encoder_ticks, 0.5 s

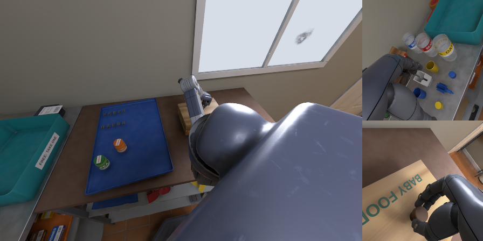R joints 63 37 -18 83 -23 -99 55, 319 -645 125, -2 -2 -100, -32 -95 3, 20, tips 15 29 124, 24 62 125, 6 65 125, -10 43 56, -22 42 51. L joints 78 83 -52 112 74 -98 32, 429 355 347, 0 0 -100, -99 -15 0, 96, tips 15 12 123, 21 -106 124, 4 -106 125, -13 -107 122, -28 -104 102. Torso joints 621. Base. Head -56 47. Camera 77 -66 662, 38 -56 -73, -83 -56 0
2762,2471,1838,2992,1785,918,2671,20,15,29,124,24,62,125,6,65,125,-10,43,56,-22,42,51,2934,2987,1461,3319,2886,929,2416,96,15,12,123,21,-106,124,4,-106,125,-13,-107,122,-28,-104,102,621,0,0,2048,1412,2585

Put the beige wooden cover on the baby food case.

2762,2462,1838,2990,1783,929,2676,14,14,29,124,24,61,125,6,64,125,-11,42,56,-22,42,51,2934,2987,1461,3319,2886,929,2416,96,15,12,123,21,-106,124,4,-106,125,-13,-107,122,-28,-104,102,621,0,0,2048,1412,2585
